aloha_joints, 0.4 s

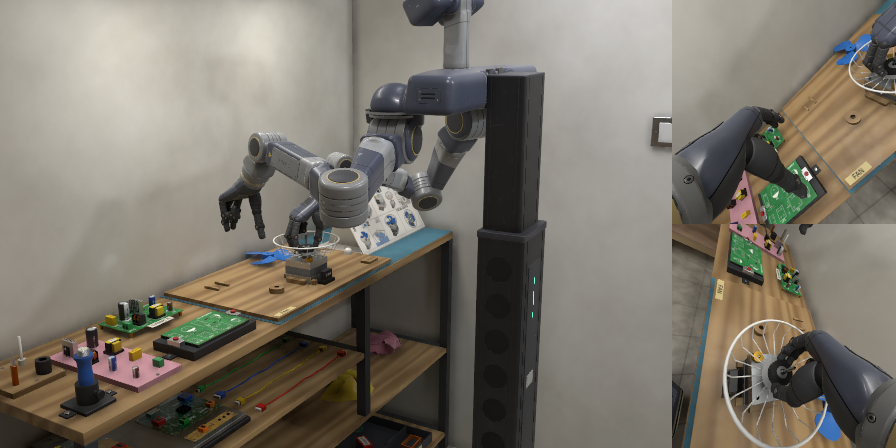R joints 23 42 -72 98 42 -71 1, 435 48 927, 0 0 -100, 52 85 0, 35, tips 15 23 124, 24 73 125, 6 73 125, -10 40 64, -21 39 58. L joints 96 77 -84 118 76 -64 9, 408 334 1040, 0 -1 -100, -98 22 0, 96, tips 15 12 123, 24 -106 124, 6 -106 125, -10 -40 66, -21 -39 59. Torso joints 636. Base. Camera -680 1646 1476, 52 -82 -24, -84 -53 -2
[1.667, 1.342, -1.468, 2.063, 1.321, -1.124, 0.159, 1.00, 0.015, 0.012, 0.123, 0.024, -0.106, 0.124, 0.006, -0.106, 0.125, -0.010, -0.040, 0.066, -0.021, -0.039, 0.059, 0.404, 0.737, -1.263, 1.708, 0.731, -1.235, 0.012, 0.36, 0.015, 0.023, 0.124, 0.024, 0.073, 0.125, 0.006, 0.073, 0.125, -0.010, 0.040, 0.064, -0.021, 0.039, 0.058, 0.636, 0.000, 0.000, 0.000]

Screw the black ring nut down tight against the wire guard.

[1.665, 1.343, -1.467, 2.061, 1.321, -1.125, 0.160, 1.00, 0.015, 0.012, 0.123, 0.023, -0.106, 0.124, 0.006, -0.106, 0.126, -0.010, -0.040, 0.066, -0.021, -0.039, 0.059, 0.122, 0.640, -1.188, 1.756, 0.081, -1.598, 0.955, 0.20, 0.018, 0.043, 0.119, 0.022, 0.061, 0.123, 0.006, 0.061, 0.122, -0.010, 0.040, 0.060, -0.020, 0.040, 0.055, 0.636, 0.000, 0.000, 0.000]
